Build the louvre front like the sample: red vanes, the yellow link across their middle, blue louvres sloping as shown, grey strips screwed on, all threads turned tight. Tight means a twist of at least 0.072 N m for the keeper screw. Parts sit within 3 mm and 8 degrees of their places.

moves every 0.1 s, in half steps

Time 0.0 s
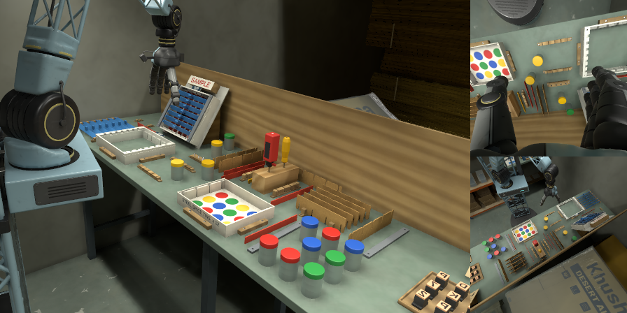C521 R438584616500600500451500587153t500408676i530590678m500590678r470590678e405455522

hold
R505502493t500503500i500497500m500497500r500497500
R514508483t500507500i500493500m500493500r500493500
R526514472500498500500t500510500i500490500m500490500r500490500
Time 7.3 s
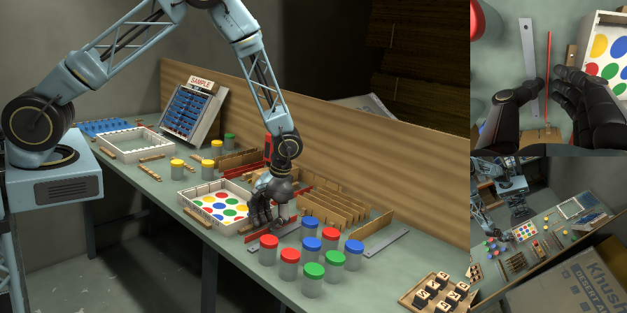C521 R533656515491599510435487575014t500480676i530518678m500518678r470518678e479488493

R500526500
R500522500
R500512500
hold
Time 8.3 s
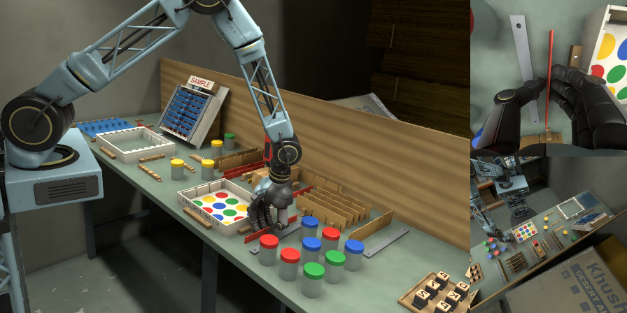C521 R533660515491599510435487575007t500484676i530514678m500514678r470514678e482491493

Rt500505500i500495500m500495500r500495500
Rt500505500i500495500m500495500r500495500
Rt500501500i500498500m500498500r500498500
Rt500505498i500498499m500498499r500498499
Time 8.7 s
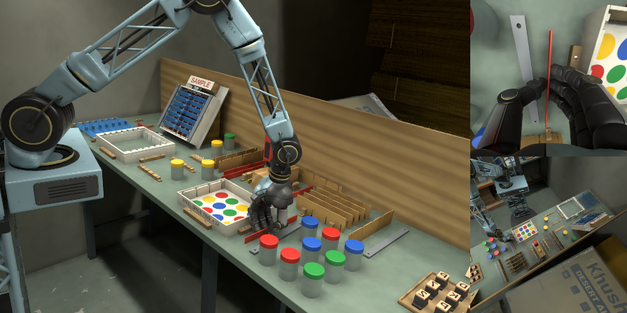C521 R533659515491599510435487575000t500487677i530510679m500510679r470510679e482491493

Rt500510495i500496498m500496498r500496498
Rt500514493i500494497m500494497r500494497
hold
Rt500513494i500493497m500493497r500493497
hold
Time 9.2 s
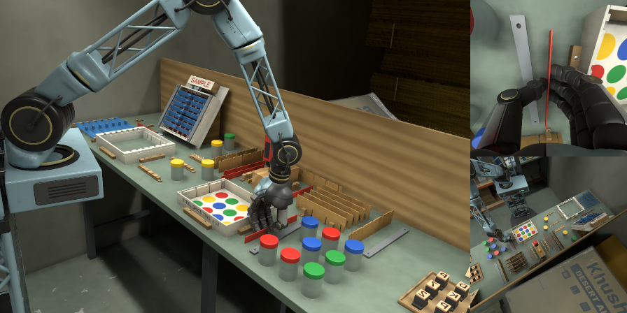C521 R533660515491599510435487575000t500488675i530510678m500510678r470510678e482491493

hold
R500486500
R498468500
R498444500
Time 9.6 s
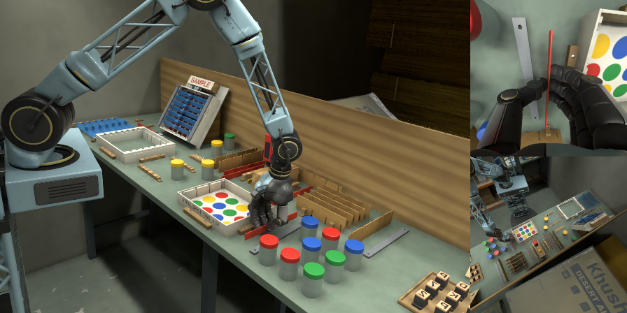C521 R533655515491599510435487575000t500488675i530510678m500510678r470510678e480489493

R498426502
R487414513
R472414529
R451438553498500500500e441452532
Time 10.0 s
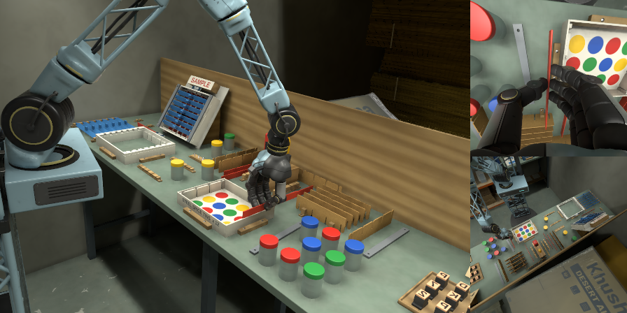C521 R529638519492599510435487575000t500488675i530509678m500510678r470510678e469478493

R434470572e450466547
R425492581e460478548
R425498581
R425498579
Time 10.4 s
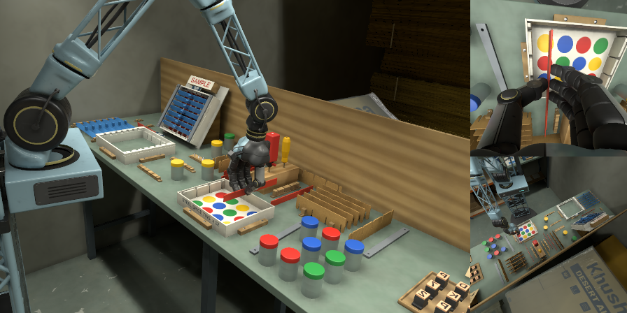C521 R514636536492599509435488575000t500488675i530509678m500510678r470510678e460472502

R425500581498498502500
R423500583
R425500583
R425500579500500500500e460492550
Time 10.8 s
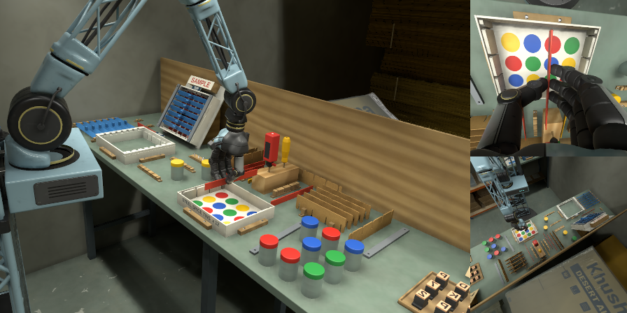C521 R498636553491599508435488575000t500488675i530509678m500510678r470510678e453470512

R425500579
R423500581
R425498581500500500500
R425498581
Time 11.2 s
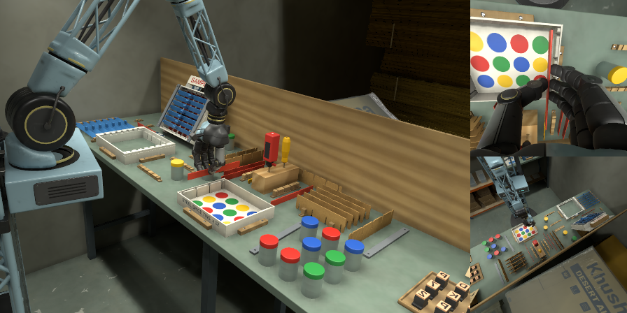C521 R482636570491599507435489575000t500488675i530509678m500510678r470510678e444468522

R423500581498500502500
R423500581
R425500581e454504550
R425500579500500500500e452504551
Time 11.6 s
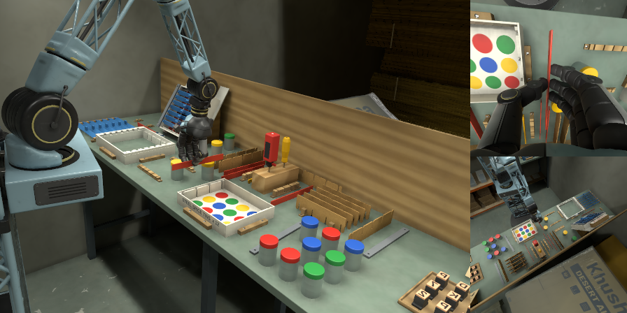C521 R465636588491599506435489575000t500488675i530509678m500510678r470510678e435469532

R425500581
R425500581
R425500579500500500500
R425498579
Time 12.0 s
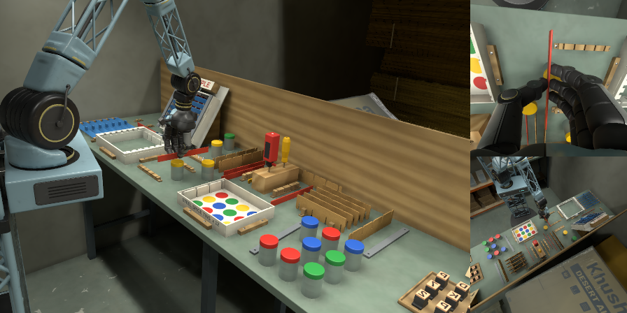C521 R449636605491599506435490575000t500488675i530509678m500510678r470510678e426471542

R425498579500500500500
R425498581
R423500581498500500500e452520549
R425500581e450520547
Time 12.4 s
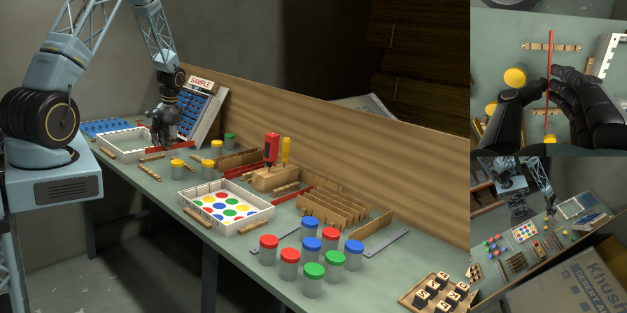C521 R433636622491600504435491575000t500488675i530509678m500510678r470510678e416474552

R425500581e454522544
R425500579e456524542
R425498579500500502500
R425500579
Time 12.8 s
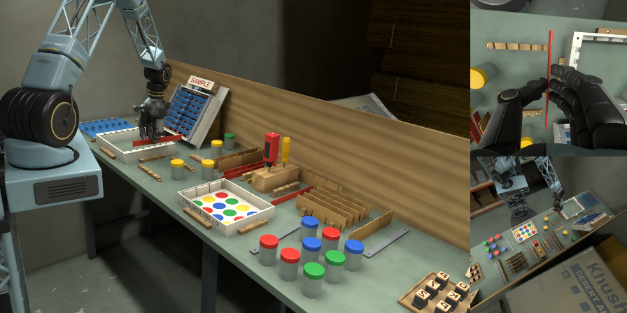C521 R417636640490599503435491575000t500488675i530509678m500510678r470510678e407479561

R425500579500500500500
R425500579
R427502577
R443514561e463538538
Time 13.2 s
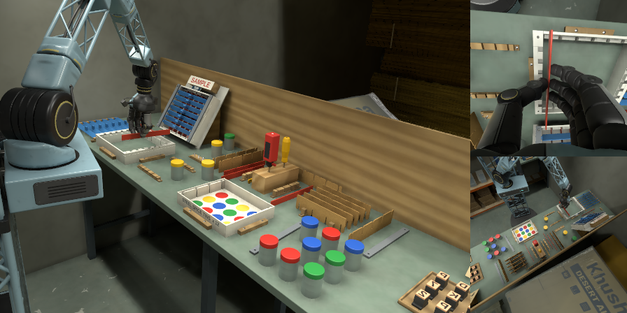C521 R401636656491600503435492575000t500488675i530510678m500510678r470510678e398486570

R460530544
R478534522
R495528507
R502516498
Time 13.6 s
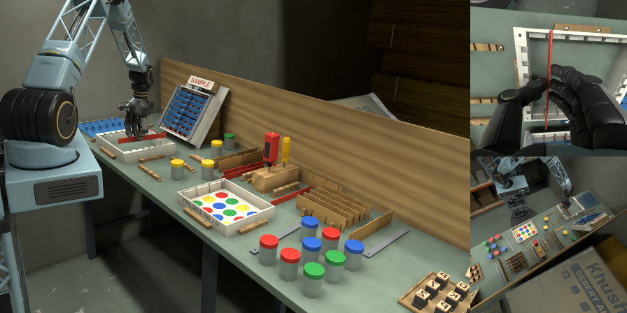C521 R398643661491600503435492575000t500488675i530509678m500510678r470510678e394493576

R502504498500500500500
hold
hold
R500500500
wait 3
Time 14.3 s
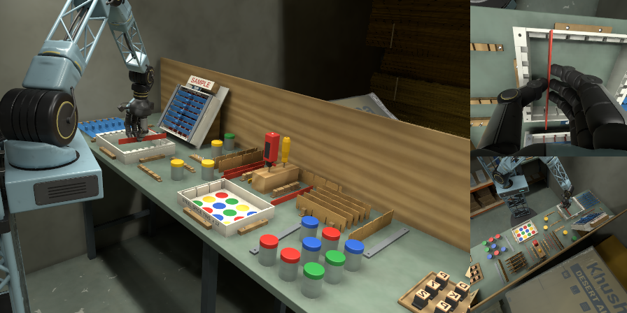C521 R398643661491600503435492575000t500488675i530509678m500510678r470510678e395493576

R502504498500500504500
R504512498
R504514500502500504500
R502512500
